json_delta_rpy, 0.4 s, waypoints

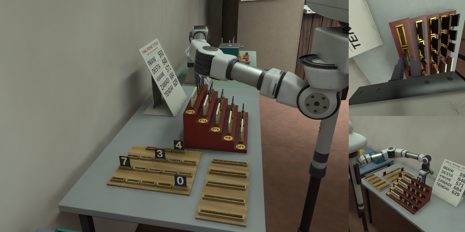R 537 -564 210, 0 0 -100, -98 22 0, 17. Base. Camera 627 780 664, 3 -90 -43, -100 -1 -4

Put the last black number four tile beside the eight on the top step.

{"arm": {"position": {"x": 5.0, "y": 5.0, "z": 30.0}, "rotation": {"roll": 0.0, "pitch": -0.1, "yaw": -0.5}}, "base": {"forward": -0.6, "left": 0.2, "turn_left": 0.0}}
